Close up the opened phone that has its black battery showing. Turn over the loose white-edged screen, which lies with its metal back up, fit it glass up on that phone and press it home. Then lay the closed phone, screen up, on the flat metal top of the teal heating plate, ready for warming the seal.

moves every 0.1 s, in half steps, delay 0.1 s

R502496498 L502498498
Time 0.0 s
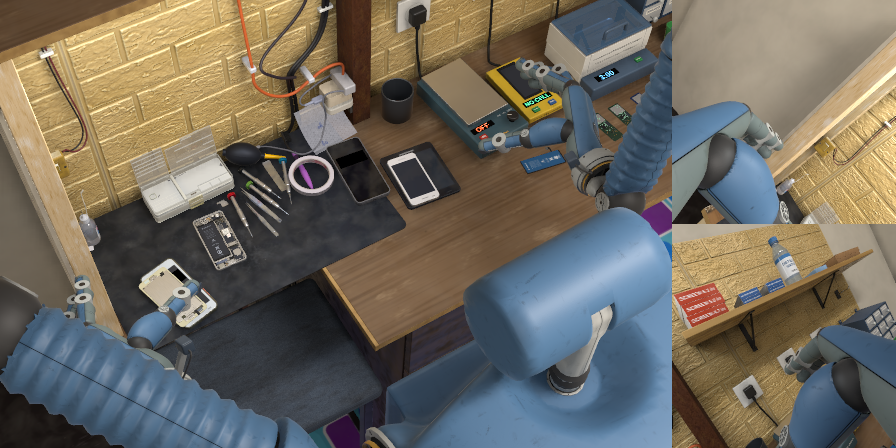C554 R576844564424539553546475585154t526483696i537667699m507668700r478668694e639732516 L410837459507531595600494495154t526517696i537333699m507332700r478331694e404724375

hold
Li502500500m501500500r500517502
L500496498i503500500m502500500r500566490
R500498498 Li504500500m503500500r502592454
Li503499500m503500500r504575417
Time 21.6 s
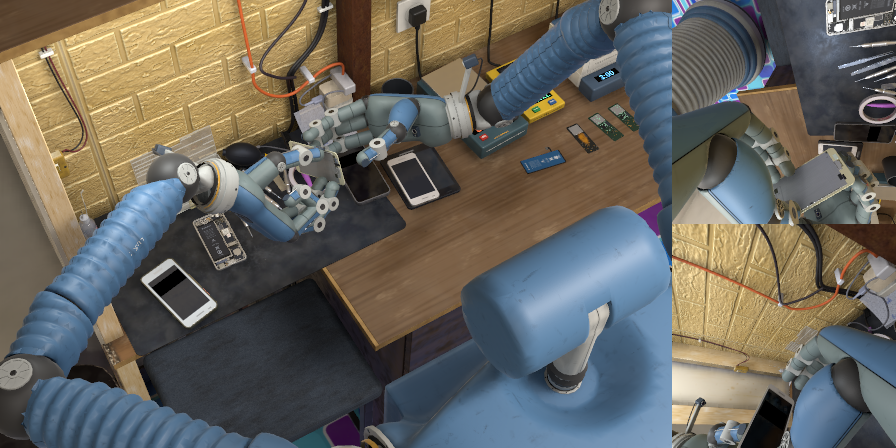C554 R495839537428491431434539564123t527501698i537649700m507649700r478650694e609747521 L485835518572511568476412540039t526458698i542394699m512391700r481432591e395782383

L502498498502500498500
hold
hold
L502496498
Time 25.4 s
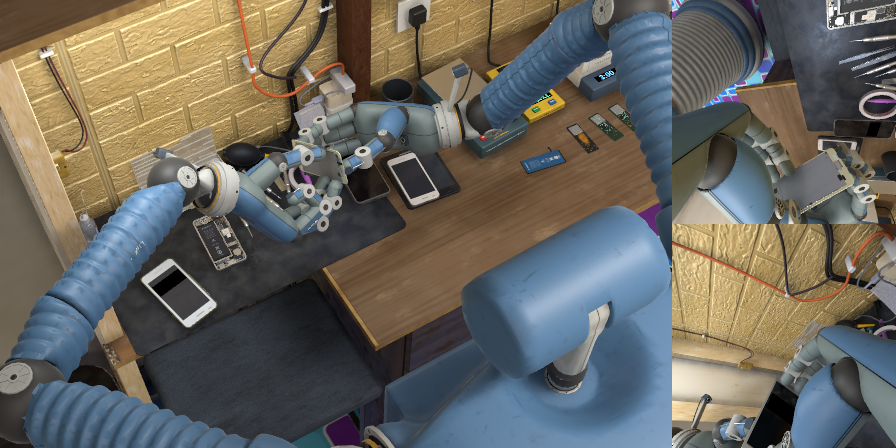C554 R489838532428490431433538564104t526511698i537640699m507643699r478638694e606747521 L486834519572509568474412539042t526458697i541392699m511388700r482434596e395783383

Lr500501507
Li500499500m500499500
Li500501500
L495496491m500501500
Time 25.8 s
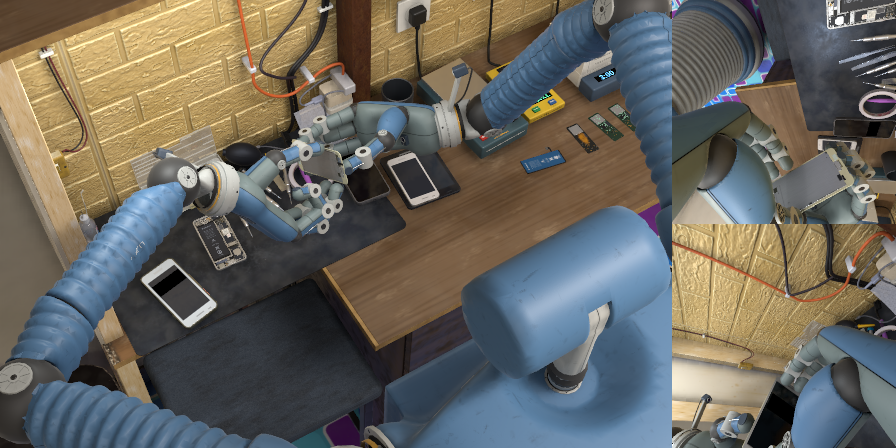C554 R489838532428490431433538564104t526511698i537640699m507643699r478638694e606747521 L486834519572509568474412539058t526467697i542383700m511383699r482436607e395783383

L481494479
R502498498502500500500 L462492459
R500498500506498497500 L443490440500502502500
R499500504511498492500 L438490422501506510500
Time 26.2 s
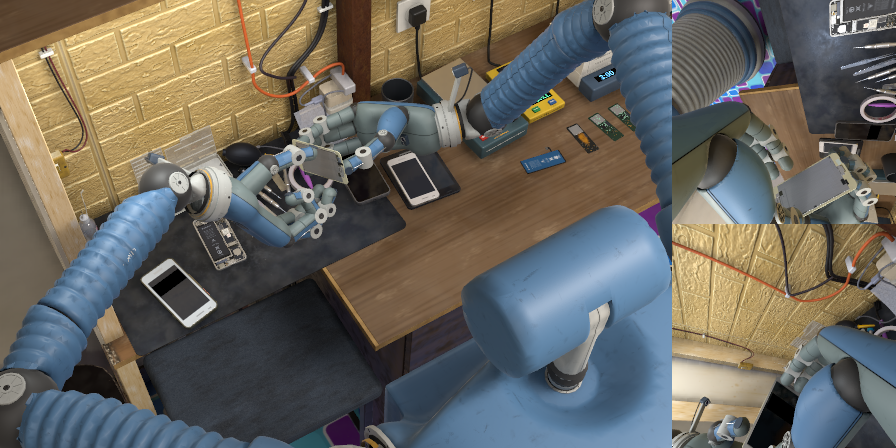C554 R489839532428491431433538564104t526511698i537640699m507643699r478638694e606747521 L481834514572509569474412539058t526467697i542383700m511384700r482436607e394783379

R495500509516498485500 L449490413505512518500t500500501
R491504509523498478500e472466486 L464492406506518525500
R485512510528498474500 L472492405507522531500
R477518507532496473500 L476492405507524535500e491476451
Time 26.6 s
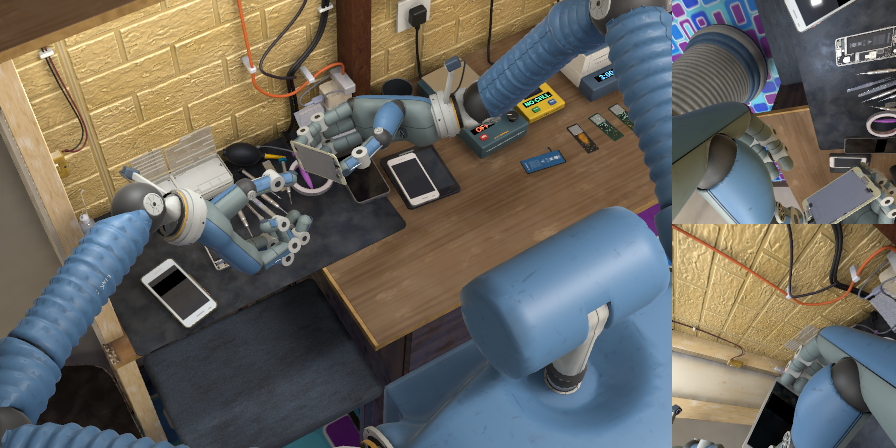C554 R488840533429505430436537567104t526511698i537640699m507642699r478638694e604742519 L472833498575515564487408537058t526467698i542383700m511384700r482436607e389779364

R470524504534496471500 L476492405507524535500
R464528501536496470500 L478492404507524535500
R461534498536498470500 L478494404507524533500
R459534496534498471500 L480492404507524533500
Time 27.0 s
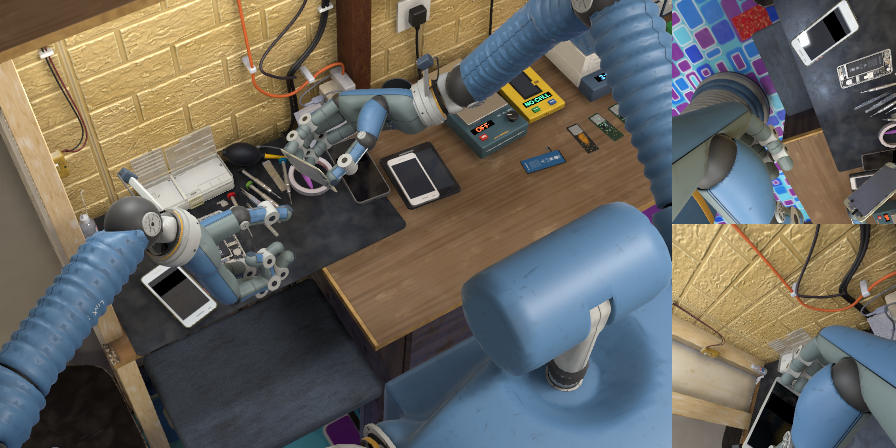C554 R483847535435532431440534573104t526511698i537640699m507642699r478638694e595732514 L468833480579529555513406532058t526467698i542383700m511384700r482436607e387774352

R457534494534498471500e425478455 L479492402505522536500
R457534496534498471500 L483492412505520532500
R457536494536498470500 L487494427502518526500
R457534494536498470500 L493494454500514516500
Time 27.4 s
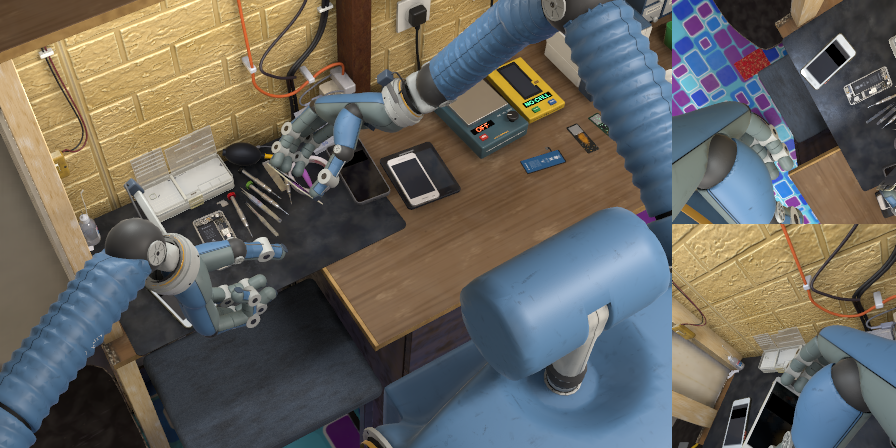C554 R475856534444556439444528578104t526511698i537640699m507642699r478638694e583726506 L463833463577543547535410525058t526467698i542383700m511384700r482436607e387770338

R457536494536498470500 L499496478
R457538494534498471500 L503500493498504502500
R454540493534498471500 L504498499
R454540491534496471500
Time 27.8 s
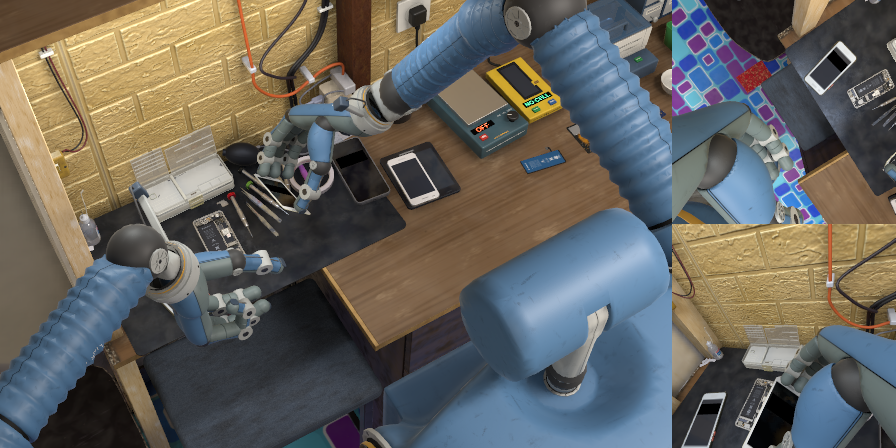C554 R467864535457577453447521582104t526511698i537640699m507642699r478638694e568723496 L462833459577547543541412523058t526467698i542383700m511384700r482436607e387769335

R456540488534496471500
R458538488534496473500 L504496497
R460538488533498475500e438534461
R460538490533498475500e484546513
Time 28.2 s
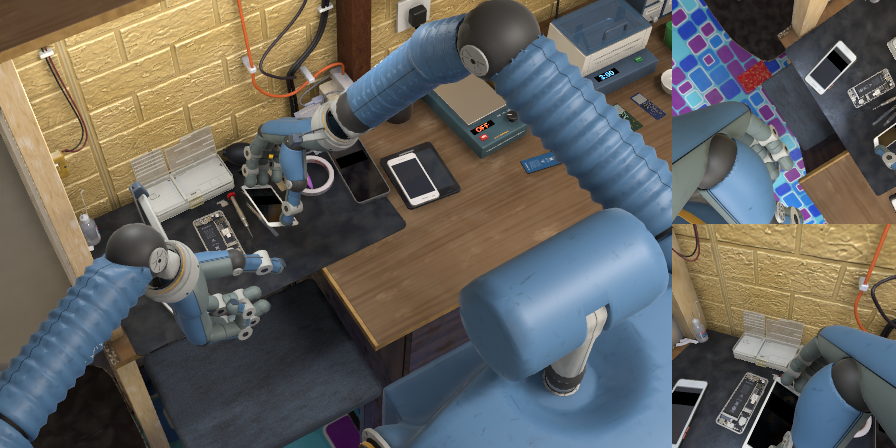C554 R460873534474591469448514584104t526511698i537640699m507642699r478638694e552724483 L462833459577547543541412523058t526467698i542383700m511384700r482436607e387769335

R459538494533498475500e492558527
R459538494533496475500e475566512
R458536492531496477500e461570496
R462532489527496480500e461570494
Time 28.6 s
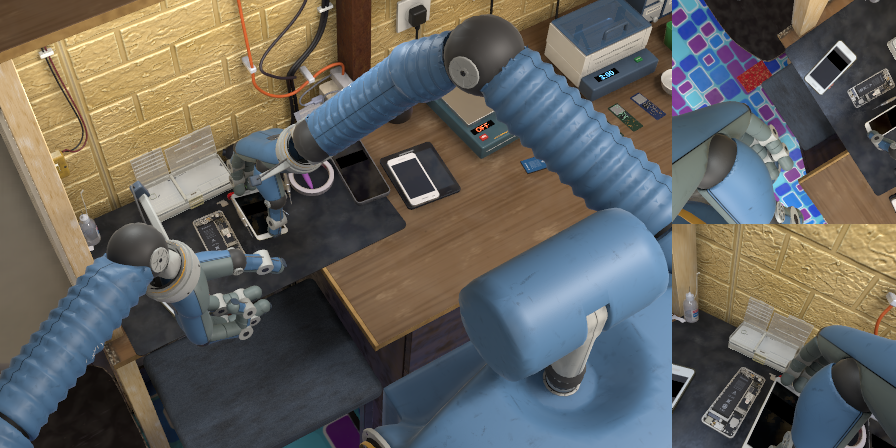C554 R453881534491599488449506586104t526511698i537640699m507642699r478638694e548731483 L463833459577547543541412523058t526467698i542383700m511384700r482436607e387769335

R473522492520498487500e471560498
R483514494513498492500e484546502
hold
hold
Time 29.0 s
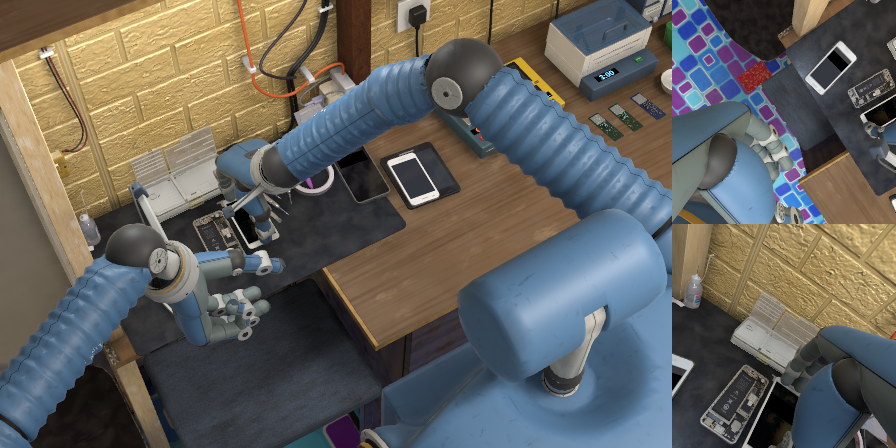C554 R448885534501600500448501586104t526511698i537640699m507642699r478638694e542739481 L462833459577547543541412523058t526467698i542383700m511384700r482436607e387769335

hold
hold
R501498496
R493502495
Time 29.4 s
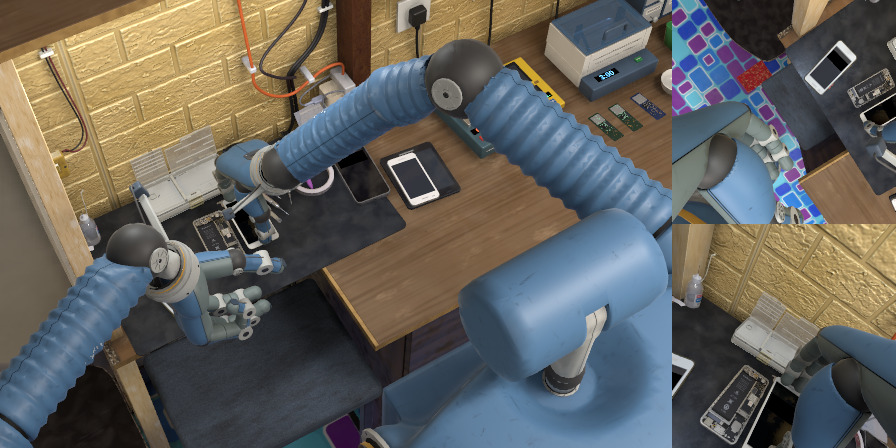C554 R448885534501600500448500585104t526511698i537640699m507642699r478638694e542740482 L462833459577547543541412523058t526467698i542383700m511384700r482436607e387769335

R483508492502500500500e498544516
R464516489504500497500e496574527
R448524488503502495500e494600527
R439528487503502495500e487618522
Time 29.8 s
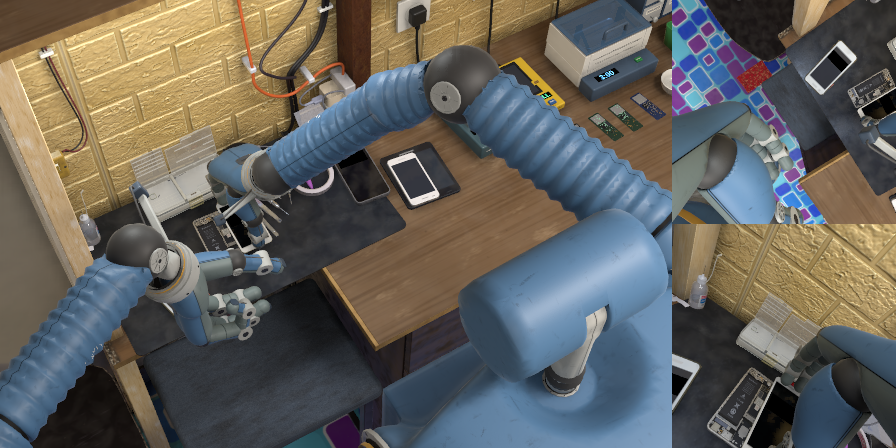C554 R443887533502600501448500585104t526511698i537640699m507642699r478638694e541744483 L462833459577547543541412523058t526467698i542383700m511384700r482436607e387769335

R441530486503502495500e481622509
R454528489504502497500e484608500
R466522491504500499500e482586490
R481514495e487562492
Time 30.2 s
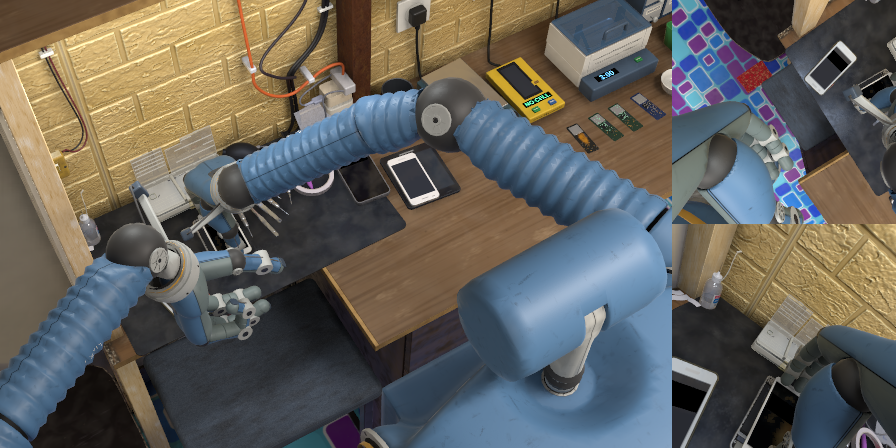C554 R433893531508600502450502586104t526511698i537640699m507642699r478638694e539763485 L462833459577547543541412523058t526467698i542383700m511384700r482436607e387769335

R489508496
hold
hold
hold
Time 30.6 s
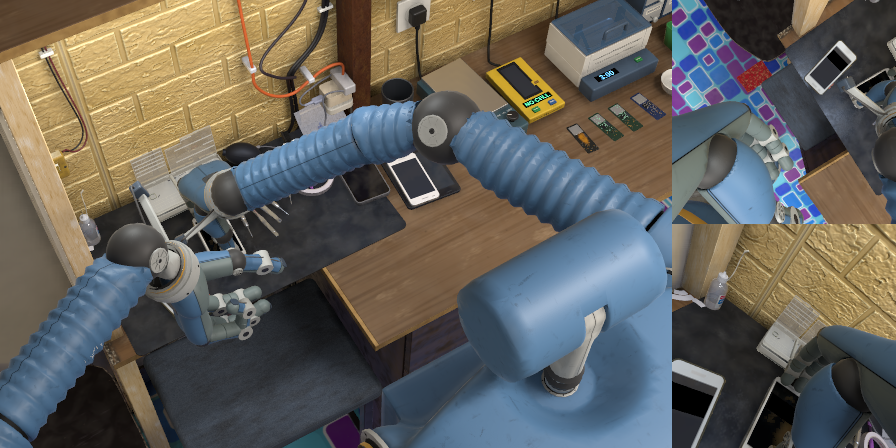C554 R431895531507600503449501586104t526511698i537640699m507642699r478638694e538768485 L463833459577547543541412523058t526467698i542383700m511384700r482436607e387769335

hold
R502498498
R502502498
R504504497
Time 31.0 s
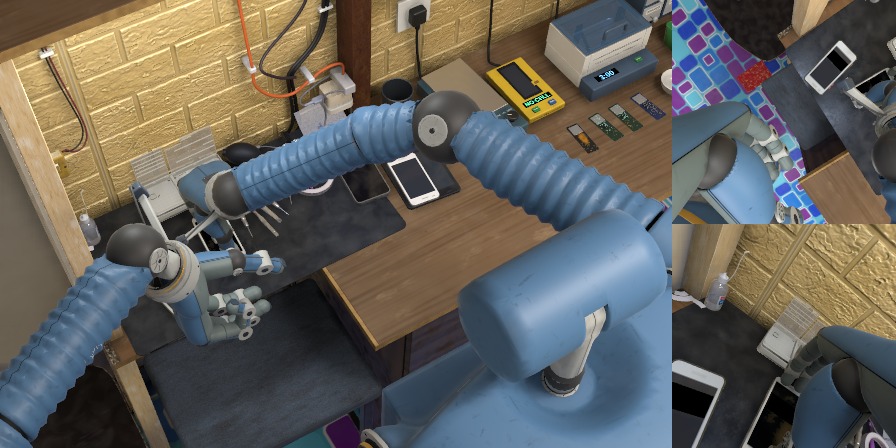C554 R431896531506600504449500586104t526511698i537640699m507642699r478638694e538768485 L462833459577547543541412523058t526467698i542383700m511384700r482436607e387769335

R504504497
R504502497
R504504497
R504496499
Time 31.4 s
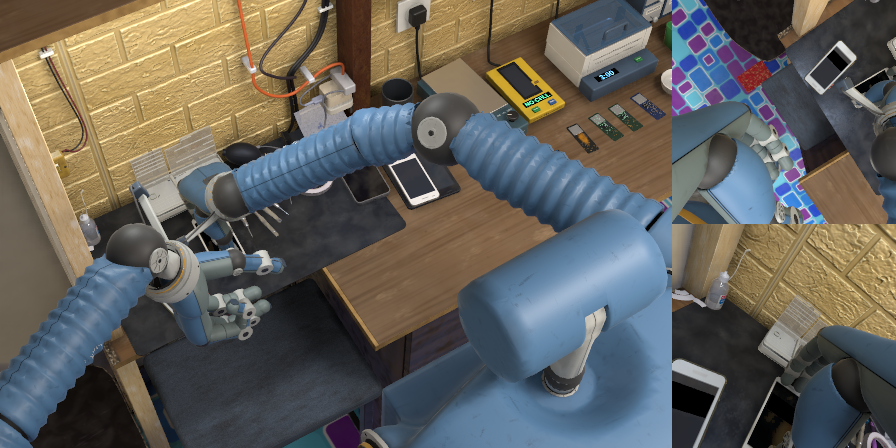C554 R431897531506600504449500586104t526511698i537639699m507642699r478638694e538769484 L462833459577547543541412523058t526467698i542383700m511384700r482436607e387769335

hold
R504496497
hold
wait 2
R501496496
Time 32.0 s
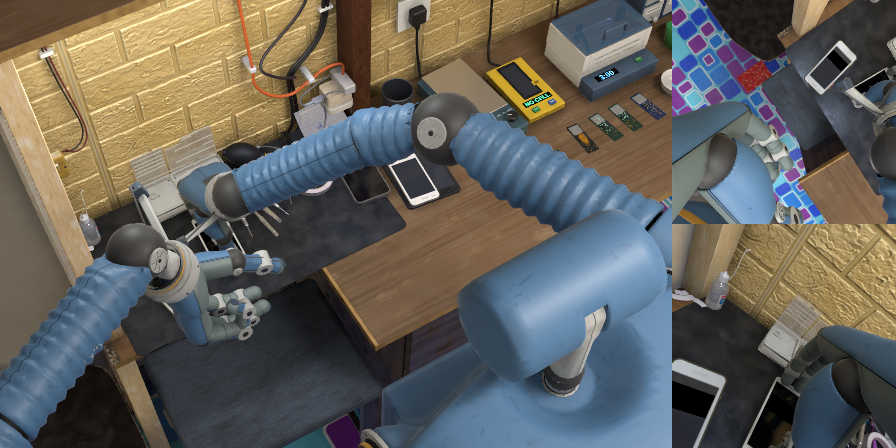C554 R431897531506600504449500586104t526511698i537639699m507642699r478638694e538769484 L462833459577547543541412523058t526467698i542383700m511384700r482436607e387769335

Ri500494501m500497500
R501498494500500502500t501505501i500497501m500499500r500502500
R506498497499500504500t501498500i500503500m500502500r500507500
R506498497t501492500i500507500m500504500r500509500
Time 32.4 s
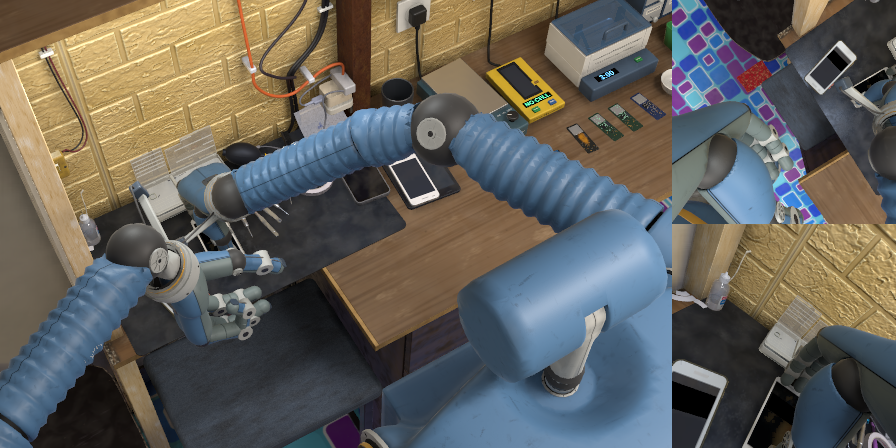C554 R430896530505600504449500586104t526511698i537639700m507643700r478639694e537769484 L462833459577547543541412523058t526467698i542383700m511384700r482436607e387769335

Rt501491500i500508500m500504500r500507500
R506498501499500504500i500507500
R508502501497500507500t500497499
R510502501495500509500t500500499
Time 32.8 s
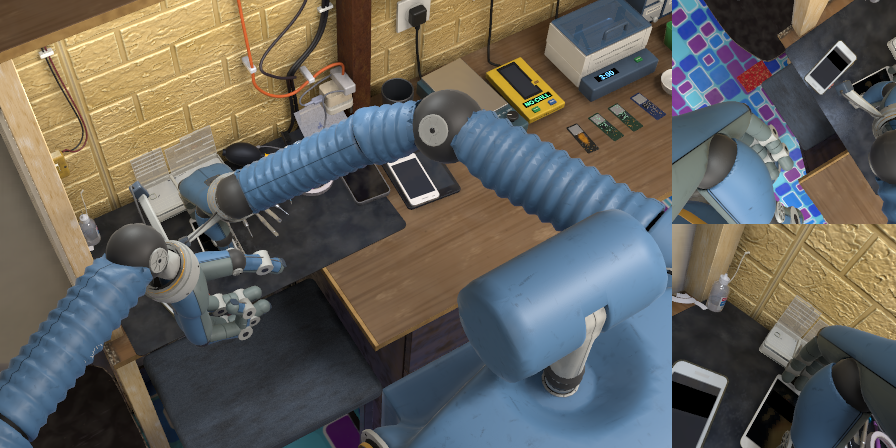C554 R430897530503600503449499586119t527502698i537648700m507647700r478647694e538768485 L462833459577547543541412523058t526467698i542383700m511384700r482436607e387769335

R510504499t500502500i500498500m500496500r500496500
Rt500511500i500490500m500499500r500488500
Rt500502500i500489500
Ri500489500m500501500r500495500
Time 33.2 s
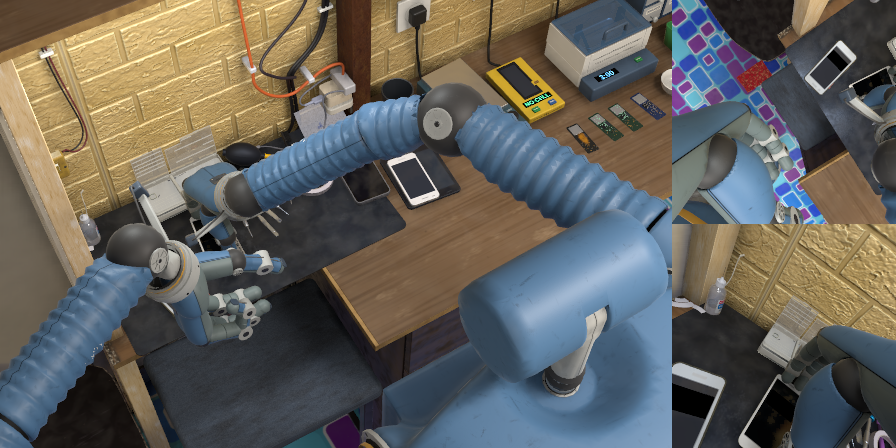C554 R431897531499600502449498586113t527506698i537644700m507646699r478639694e540766487 L463833459577547543541412523058t526467698i542383700m511384700r482436607e387769335

Rt500505501i500499500m500499500r500503500
R505502495498500500500t501513501i500499500m500497500
R505504495t501518501i500496501m500495500
R504506497t501515500m500495500
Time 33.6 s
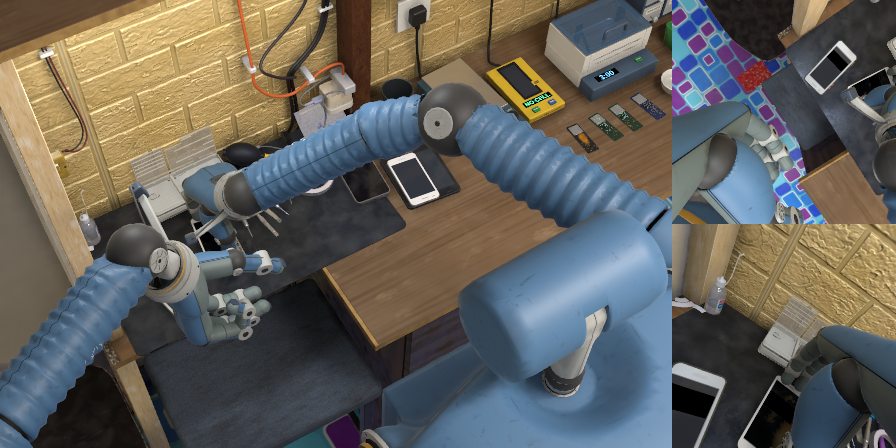C554 R431897530500600501449499586108t526510698i537642700m507645699r478640694e540767487 L462833459577547543541412523058t526467698i542383700m511384700r482436607e387769335

R504510497i500494500
hold
hold
hold
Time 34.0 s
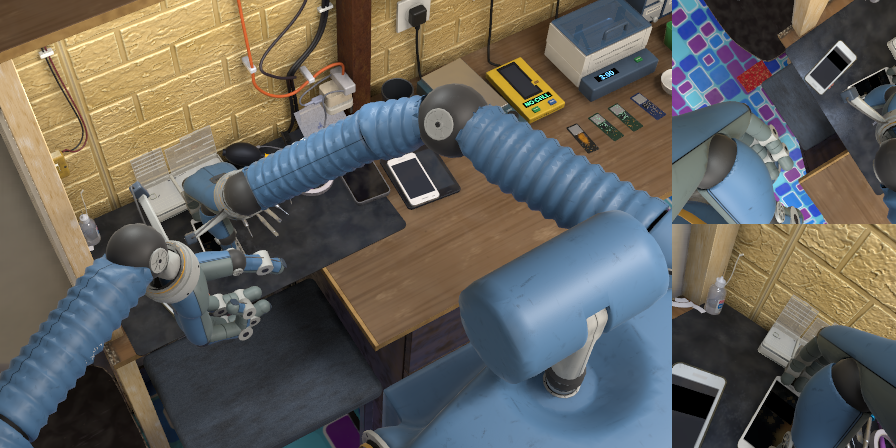C554 R431897530500600501449499586106t526510698i537641700m507643699r478640694e540767487 L463833459577547543541412523058t526467698i542383700m511384700r482436607e387769335

R505506495
R505502495
R505498495
R504494497
R504490497
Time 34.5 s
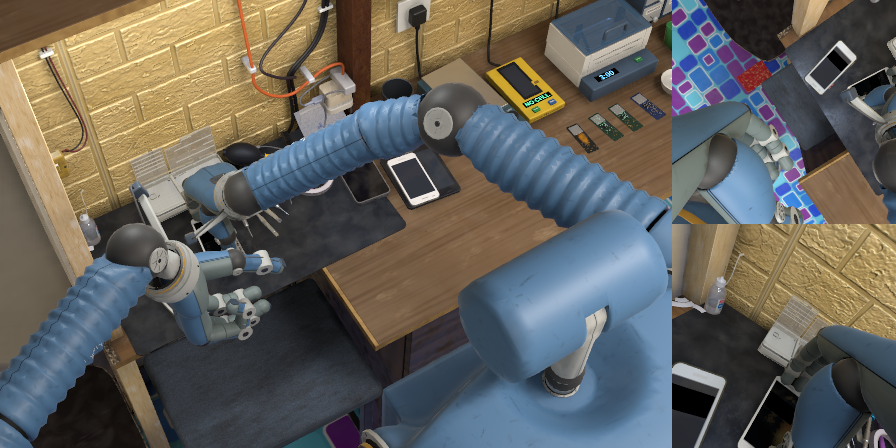C554 R431897530500600501449499586106t526510698i537641700m507644699r478640694e540767487 L462833459577547543541412523058t526467698i542383700m511384700r482436607e387769335

R506486497
R508484499
R512484502502498498500
R517484506503494493500
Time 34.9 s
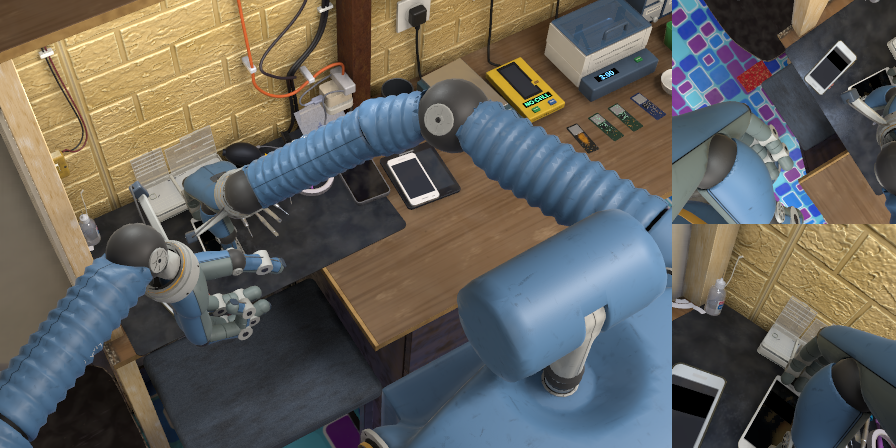C554 R431895530500600500449499586105t526511698i537642700m507643699r478640694e540765487 L462833459577547543541412523058t526467698i542383700m511384700r482436607e387769335

R521482507504492489500
R519484505505492491500
R517486504503494493500
hold
